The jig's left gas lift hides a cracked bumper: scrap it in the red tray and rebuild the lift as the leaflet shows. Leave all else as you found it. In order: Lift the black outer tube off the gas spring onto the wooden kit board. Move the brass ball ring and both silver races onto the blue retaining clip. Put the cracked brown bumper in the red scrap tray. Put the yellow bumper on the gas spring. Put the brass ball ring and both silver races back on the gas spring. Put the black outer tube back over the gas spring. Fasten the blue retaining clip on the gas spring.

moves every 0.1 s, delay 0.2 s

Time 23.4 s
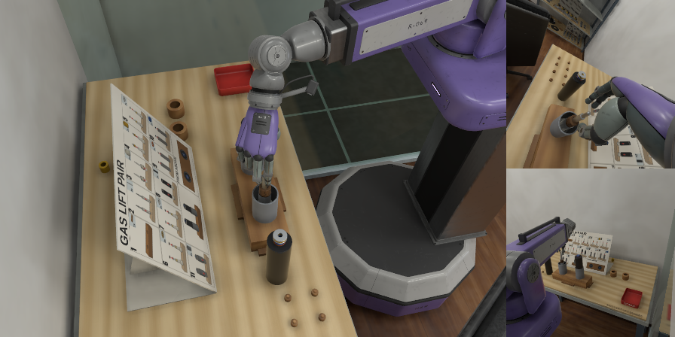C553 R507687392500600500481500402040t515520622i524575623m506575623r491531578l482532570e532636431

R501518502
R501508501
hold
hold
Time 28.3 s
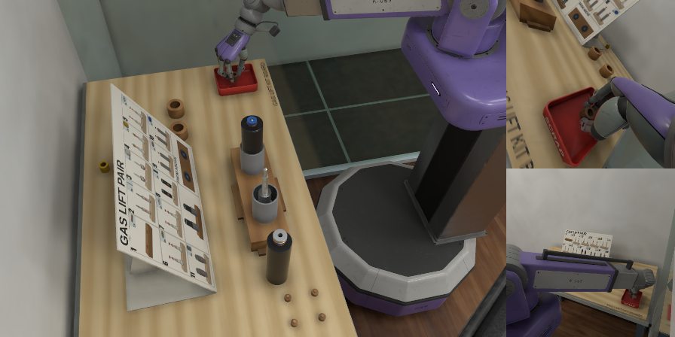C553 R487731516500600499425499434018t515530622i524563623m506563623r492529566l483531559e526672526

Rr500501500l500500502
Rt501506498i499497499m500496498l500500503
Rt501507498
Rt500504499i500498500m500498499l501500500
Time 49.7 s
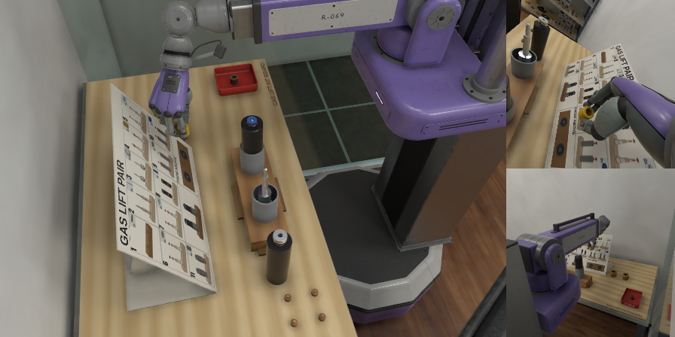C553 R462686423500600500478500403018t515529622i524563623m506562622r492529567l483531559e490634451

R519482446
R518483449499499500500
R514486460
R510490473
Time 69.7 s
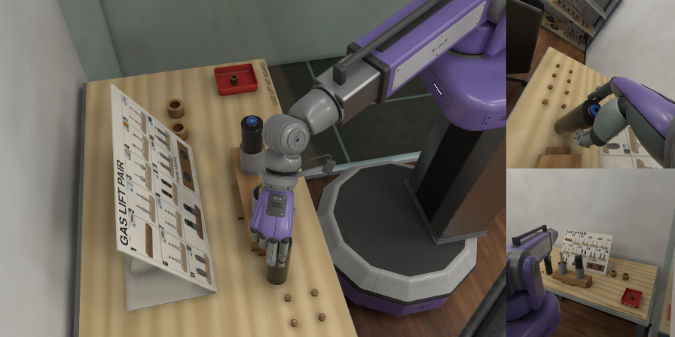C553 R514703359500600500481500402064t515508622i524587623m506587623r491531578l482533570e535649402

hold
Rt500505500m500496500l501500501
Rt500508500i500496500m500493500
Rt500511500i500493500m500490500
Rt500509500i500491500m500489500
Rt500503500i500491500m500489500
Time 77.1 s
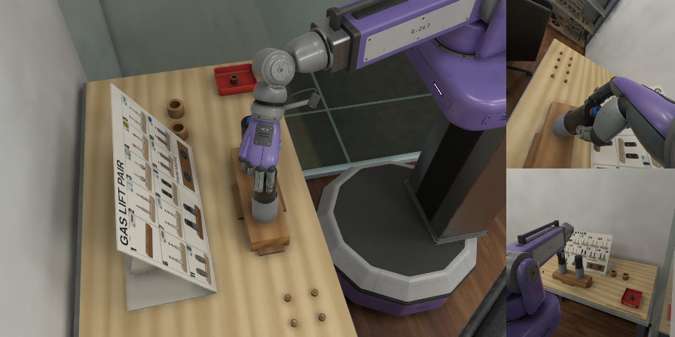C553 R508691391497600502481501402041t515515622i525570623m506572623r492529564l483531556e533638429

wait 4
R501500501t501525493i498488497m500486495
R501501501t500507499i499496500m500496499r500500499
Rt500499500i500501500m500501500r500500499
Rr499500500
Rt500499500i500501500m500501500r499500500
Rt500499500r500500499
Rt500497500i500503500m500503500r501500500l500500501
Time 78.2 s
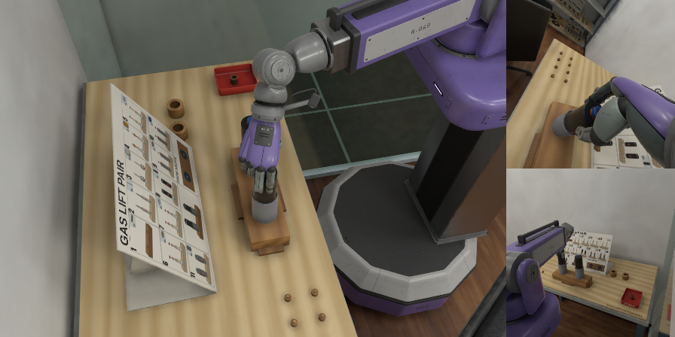C553 R508691391497600502481501402045t515513623i525572623m506574623r492528564l483531556e533638429

R501498501t500496499i500509499m500507499r500500503l500500502
R500493502i499510499r499501506l500500505
R500485503499500499500t500500499i499507500m500505500r499501505l500500509
R499476504t500503500r499502509l500499508
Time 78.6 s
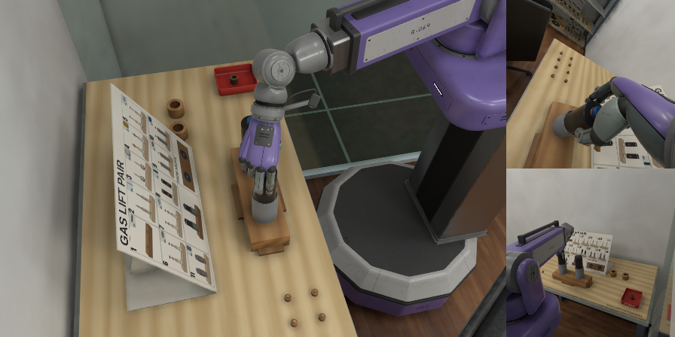C553 R508691391497600502481501402053t515510622i525577623m506579623r492528566l483531557e533639429

R499470503499500498500l499501508
R497472496r500502504l499501506
R496480487499500499500t500501500r500501502
R495489479r500501501
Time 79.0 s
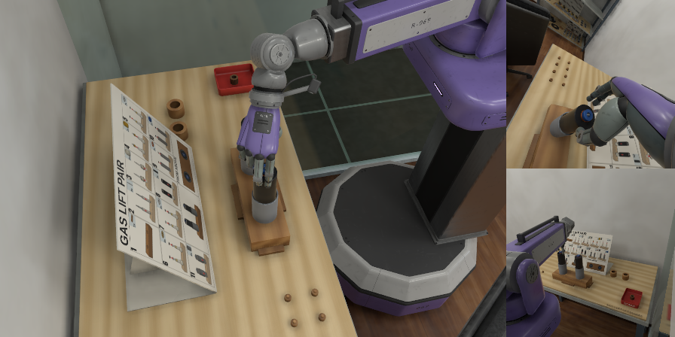C553 R508683392499600501481501402056t515512622i524582623m506583623r491530575l483531566e533632430

R495496477r500500501l501501502
R497504483
R499508491
R500508498l500500501
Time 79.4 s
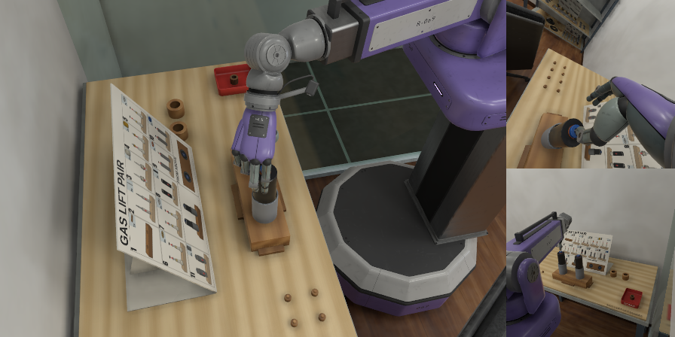C553 R506678384500600500481500402055t515513622i524582623m506583623r491531578l482532570e530628424

R500506501
R500504502
R500504501
hold
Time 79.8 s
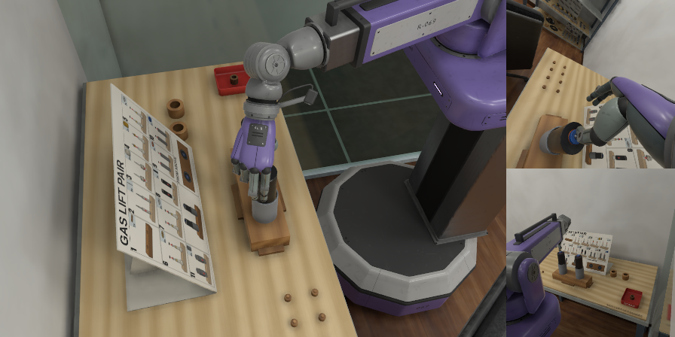C553 R506681382500600500481500402054t515513622i524582623m506583623r491531578l482532570e529630422

Rt499499501
hold
hold
R500498503t500501501i500501500m500497500
R501493506t500505500i500497500m500494500
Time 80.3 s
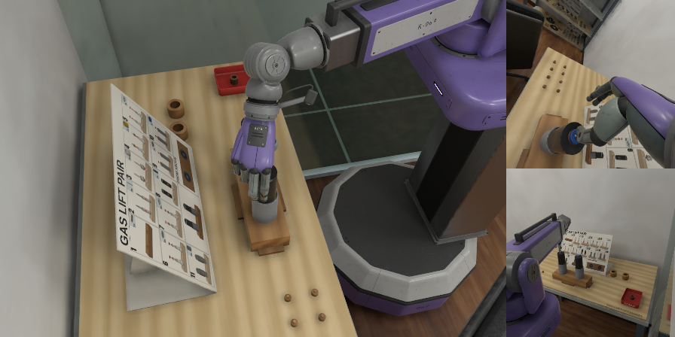C553 R506681382500600501481501402054t515513622i524582623m506583623r491531578l482532570e529630422

R503493515t500508500i500494500m500491500
R505496524499500500500t500510500i500491500m500495500
R505502526t500507500i500492500m500494500
R504506522t500499499i500501499m500496499
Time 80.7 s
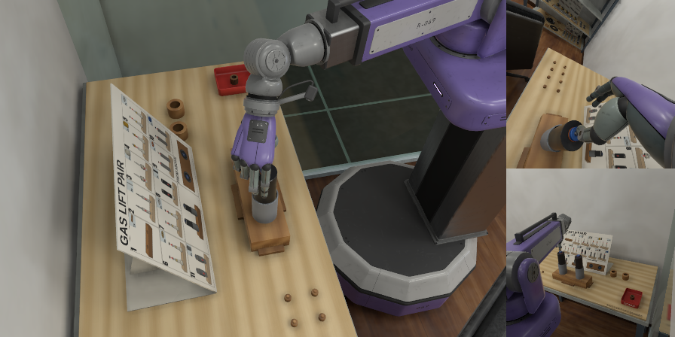C553 R506680383500600501481501402049t515516622i524581623m506579623r491531578l482532570e530629424

R503509513t501509497i499497499m500490498r500499497l501500498
R501509506t500495500i500497500m500499500r500500499l501500500
R500506501t500499500i500497500l500500501
R500502500t499499501i500501500m500502501
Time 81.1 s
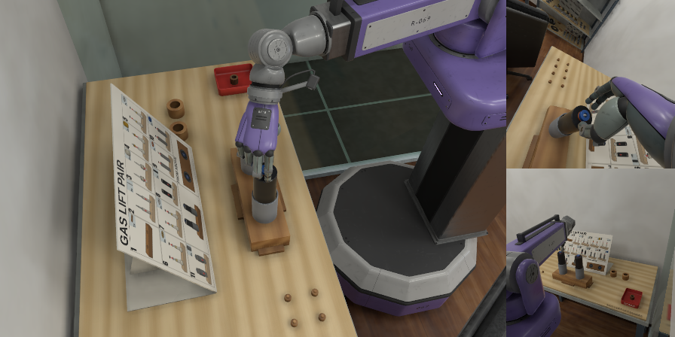C553 R507681392500600500481500402035t515523621i524575623m506570622r491531578l482532570e532631431

Rt501514497i499496499m500495498r500499498l501500499
Rt500500501i500499500m500501500r499500500l500501501
Rt500501500i501500500m501500500r499500500
Rt499497501m500500501r500500501
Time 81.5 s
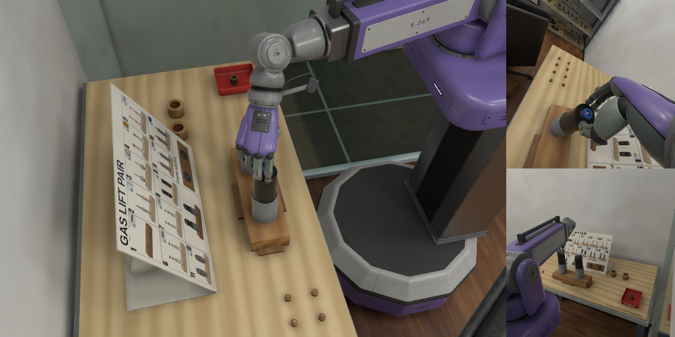C553 R507683392500600500481500402033t515523622i523573623m506570623r491531578l482532570e532633431

Rt500504500i500497500m500494500l501500501
Rt500508500i500493500m500491500
Rt500509500i500490500m500496500l501500500
Rt500503500i500491499m500496500r500500499
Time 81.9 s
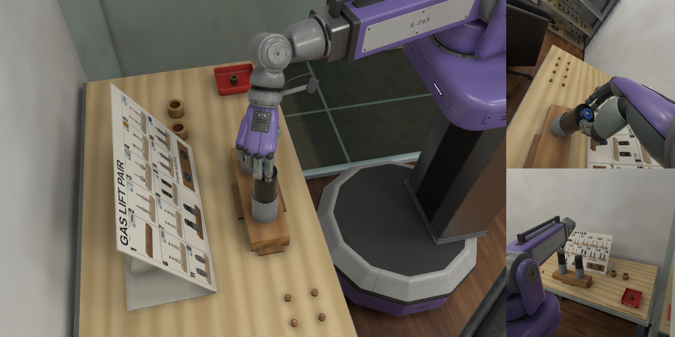C553 R507683392500600500481500402029t515526621i524572623m506568623r491531579l481532571e532633431

Rt500500499i500502500m500499499
Rt500505498i499502500m500495498r500499497l501500498
R500499501t501511496i499500499m500494497r500499496l502499496
R501498501t501506498i499499500m500496499r500499496
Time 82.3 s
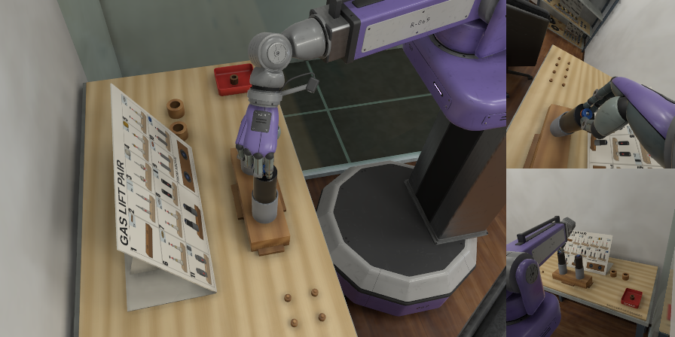C553 R507683392500600500481500402016t515531622i524562622m506563623r491531578l482532570e532632431

R501497501t500504499r500499496l502499496
Rt500505499m500496499r500499496l501499496
Ri500499499m499495498r500499496l501499496
Rt500508498i500498500m499494498r500499496l501499496
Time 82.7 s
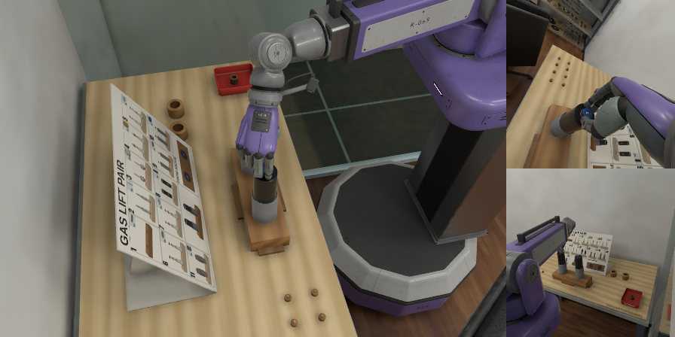C553 R507683392500600500481500402016t516533621i523564623m507563623r491530575l483531566e532632431

Rt501509497i500497500r500499496l501500497
R500498501t501511496i500497499m500493497r500499496l501500497
Rt501512496i500496499m500492497r500499496
Rr500499496l500500498
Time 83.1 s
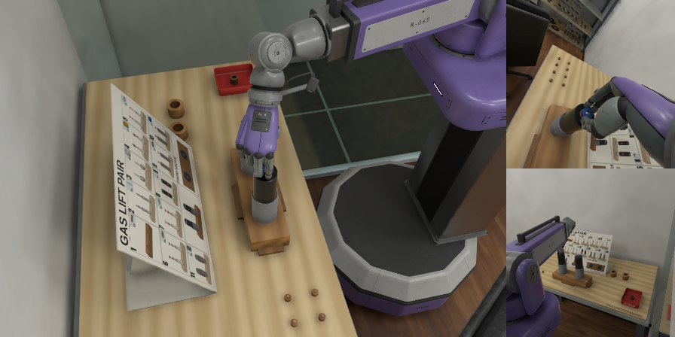C553 R507683392500600500481500402015t515533622i523564623m506562623r492529571l484530562e532632431

Rt501513496i499495499m500491497r500500496l500501499
Rt501513495l500501499
Rt501511496i499496499m500493497
Rt500504499i500499500m500497499r500499500
Rt500499500i500501500m500501500r500500501l500499501
hold
Ri500501500m500501500
Rt500500499i500502500m500501499
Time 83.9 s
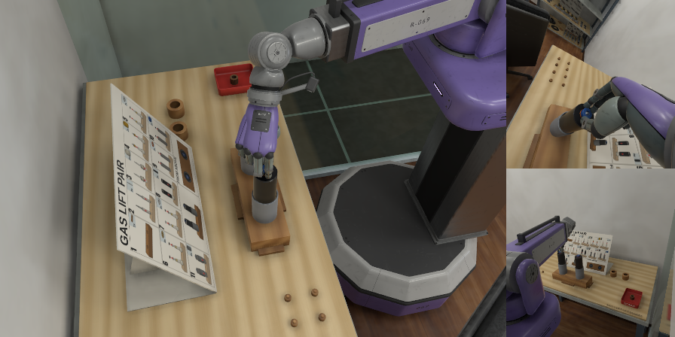C553 R507683392500600500481500402015t515533622i523563623m506562623r492528566l483531557e532632431

R501498501t500498499i500503500m500503499
R501495501t500493499i500507500m500509499r500500503l500500502
R501490501t500489500i500511500m500511500r500501506l500501508
R500479501t500488501i500513501m500512501l500501506
R500468502t500488501i500513501m500511501l500501506
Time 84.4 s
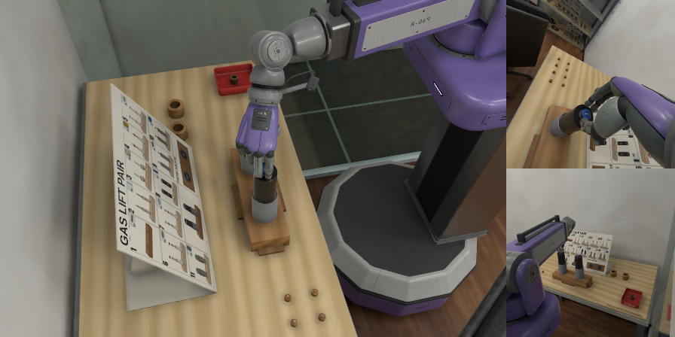C553 R507681392500600500481500402026t515528621i523569623m506568622r492528569l483530559e532632431

R500459502t500488500i500512500m500511500r500501503
R501457501t500488500i500512499m500511500
R501464501t500490500i500509499m500509500r499501503l500501503
R500475501i500505499m500506500
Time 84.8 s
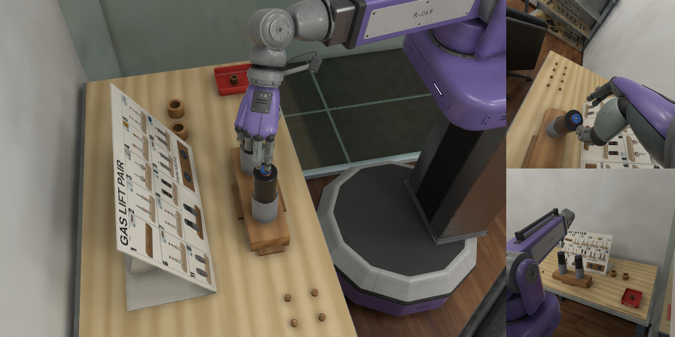C553 R507669393500600500481500402056t515513622i523585623m506583623r492529574l483531566e532623431

R500487501i500501500r499501502
Ri500499500l500501502
Rr500501501l500501502
Ri500499500l500501502
